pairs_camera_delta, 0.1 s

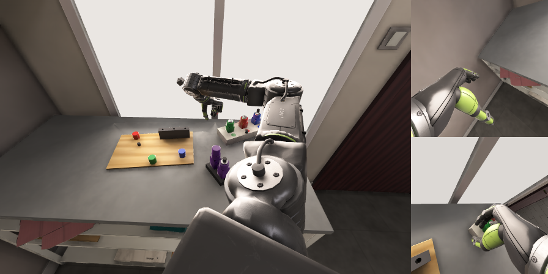R 22 -100 781, 1 73 69, 71 -49 51, 26, tips 15 26 125, 24 67 126, 7 67 125, -10 41 65, -22 39 59. L -548 206 278, 0 75 66, 89 30 -35, 96, tips 15 12 123, 21 -106 124, 4 -106 125, -13 -107 122, -28 -104 102. Base. Head -63 41. Camera 570, 0 -75 -66

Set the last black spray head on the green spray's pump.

R: position x=-61 y=+15 z=-4 rotation rx=-0.1 ry=-2.6 rz=-2.3 grip=+1 thumb thumb_x=+0 thumb_y=-1 thumb_z=+0 index index_x=+0 index_y=+0 index_z=+0 middle middle_x=+0 middle_y=+0 middle_z=+0 ring ring_x=+0 ring_y=-1 ring_z=+1 little little_x=+1 little_y=+0 little_z=+0 | L: position x=+0 y=+0 z=+0 | base forward=+0 left=+0 turn_left=+0.0 | head pan=+0.1 tilt=+0.0
